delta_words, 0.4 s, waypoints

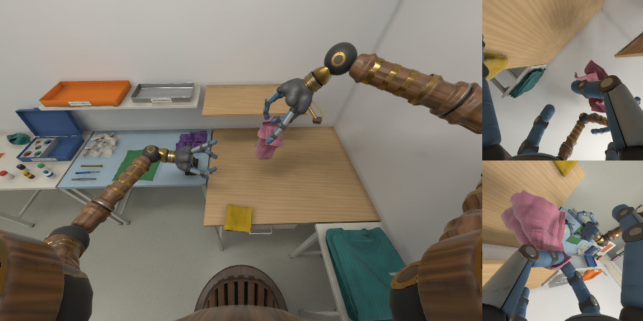R 111 448 551, -60 80 7, -80 -60 8, 1, tips 0 -11 174, 115 0 177, -3 10 174, -115 0 177. L -135 700 528, 97 26 3, -3 0 100, 49, tips 0 34 179, 146 0 157, 0 -35 179, -146 0 157. Base. Head 0 52. Camera 1730, 0 79 61, 100 0 0

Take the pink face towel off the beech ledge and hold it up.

R left 1 up 1 near 3 ccw 11 close 1t500516489i501500500m503473479r499500500 L right 0 open 1t500499500i500500500m500500500r500500500 B500500500 E500500
